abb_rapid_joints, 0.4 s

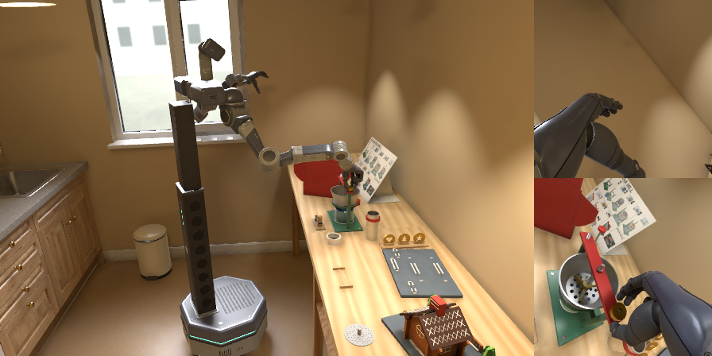R joints 71 58 -58 54 74 -69 -52, 521 -529 229, 0 0 -100, 95 32 0, 35, tips 15 22 124, 24 72 126, 6 72 125, -10 40 66, -21 39 59. L joints 83 68 -54 118 32 -59 37, 521 418 600, 73 22 -64, -62 -18 -76, 96, tips 15 12 123, 21 -106 124, 4 -106 125, -13 -107 122, -28 -104 102. Torso joints 811. Base. Camera -513 -1873 942, 38 85 -37, 90 -43 -4
T_ROB_R: MoveAbsJ [71.3,58.4,-57.8,54.1,74.5,-68.6,-51.5], vmax, fine, tool0;
T_ROB_R: g_MoveTo 35.3;
T_ROB_R: Set_thumb [14.9,21.6,124.3];
T_ROB_R: Set_index [23.9,72.3,125.9];
T_ROB_R: Set_middle [5.9,71.6,125.1];
T_ROB_R: Set_ring [-10.2,40.3,65.6];
T_ROB_R: Set_little [-21.4,38.6,59.4];
T_ROB_L: MoveAbsJ [82.7,68.5,-54.3,118.2,31.7,-59.0,37.3], vmax, fine, tool0;
T_ROB_L: g_MoveTo 96.0;
T_ROB_L: Set_thumb [15.0,12.0,123.1];
T_ROB_L: Set_index [21.1,-105.7,124.2];
T_ROB_L: Set_middle [4.0,-106.2,125.3];
T_ROB_L: Set_ring [-12.6,-106.9,121.5];
T_ROB_L: Set_little [-28.2,-104.4,102.2];
Set_torso [811.1];
Set_base [0.0,0.0,0.0];

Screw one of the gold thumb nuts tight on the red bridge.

T_ROB_R: MoveAbsJ [71.3,58.4,-57.7,54.0,74.5,-68.7,-51.6], vmax, fine, tool0;
T_ROB_R: g_MoveTo 34.0;
T_ROB_R: Set_thumb [14.9,23.2,124.3];
T_ROB_R: Set_index [23.9,69.8,125.4];
T_ROB_R: Set_middle [5.9,71.1,125.0];
T_ROB_R: Set_ring [-10.3,40.6,65.4];
T_ROB_R: Set_little [-21.0,38.6,59.1];
